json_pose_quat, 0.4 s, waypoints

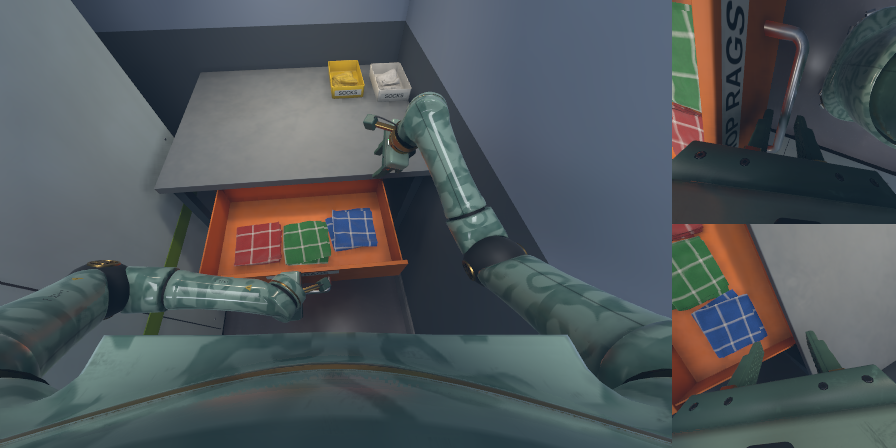R 590 -118 900, 34 25 -90, 94 -10 33, 60. L 280 111 701, 26 2 -97, -96 -8 -26, 30. Base. Head 0 60. Camera 133 0 1357, 50 0 -87, 0 -100 0
{"right": {"position": [0.590, -0.118, 0.900], "rotation": [0.026, 0.708, 0.671, 0.217], "gripper": 0.060}, "left": {"position": [0.280, 0.111, 0.701], "rotation": [0.095, -0.731, 0.670, -0.088], "gripper": 0.030}, "base": [0.000, 0.000, 0.000], "head": [-0.001, 1.048]}

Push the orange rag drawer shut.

{"left": {"position": [0.279, 0.111, 0.702], "rotation": [0.094, -0.731, 0.670, -0.088], "gripper": 0.016}, "head": [-0.003, 1.047]}
